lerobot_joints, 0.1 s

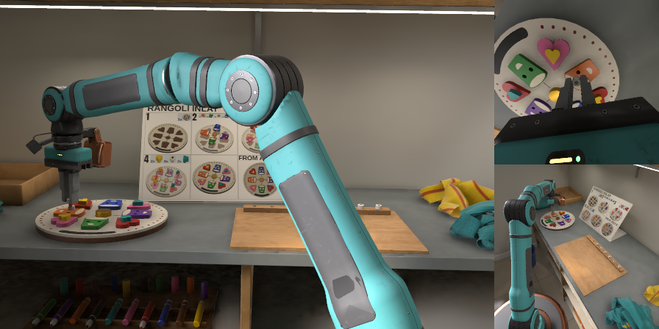R joints -78 26 74 0 79 83, 235 839 67, 1 0 -100, 9 100 0, 15. Camera -779 -64 404, 90 39 -19, 40 -92 2
{"j1.pos": -78.3, "j2.pos": 26.5, "j3.pos": 74.1, "j4.pos": -0.4, "j5.pos": 79.1, "j6.pos": 83.5, "grip.pos": 14}

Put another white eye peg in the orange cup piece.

{"j1.pos": -78.5, "j2.pos": 27.0, "j3.pos": 73.3, "j4.pos": 0.1, "j5.pos": 79.6, "j6.pos": 83.8, "grip.pos": 13}
